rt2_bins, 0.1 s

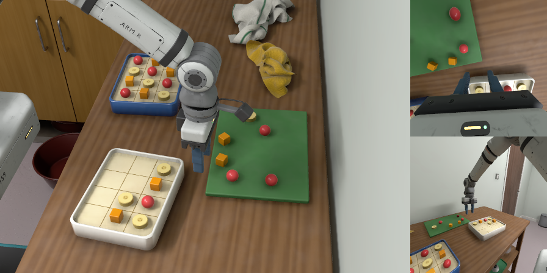R 626 -28 100, -1 0 -100, -13 -99 0, 41. Base. Camera 756 -776 840, -12 74 -67, 99 13 -3

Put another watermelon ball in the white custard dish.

0 140 134 123 128 128 128 159 128 128 128
